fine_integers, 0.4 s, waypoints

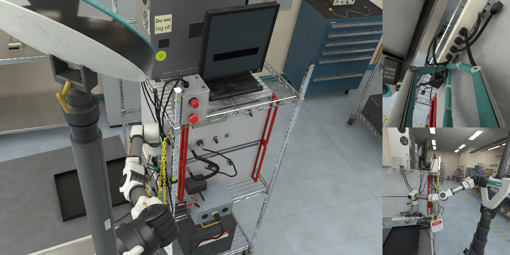R 533 -652 112, -3 -12 -99, -39 -91 12, 5, tips 0 -7 197, 8 2 198, -5 11 198. Base. Camera -455 210 1608, 50 -55 -67, -70 -71 6
53338,-65223,11182,29570,-6061,-21,507,0,-654,19699,826,189,19792,-499,1068,19796,0,0,0

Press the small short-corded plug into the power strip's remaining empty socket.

53186,-65149,10506,29784,-5821,-174,742,0,419,19320,-1153,-646,19022,1028,-659,19007,1,-23,-2
